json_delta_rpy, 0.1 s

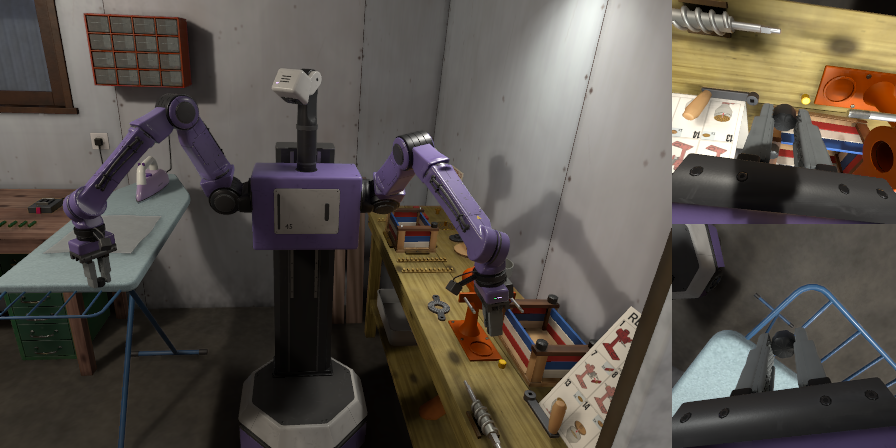R 334 -547 165, 0 0 -100, 80 -60 0, 25. L 573 421 162, 2 22 -97, -100 7 0, 25. Base. Camera 1406 -48 760, -92 10 -38, 9 99 4

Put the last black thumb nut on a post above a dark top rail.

{"right": {"grip": 0.00}, "left": {"position": {"x": -5.0, "y": -23.1, "z": 0.7}, "rotation": {"roll": 0.0, "pitch": 0.2, "yaw": -0.9}, "grip": 0.00}}
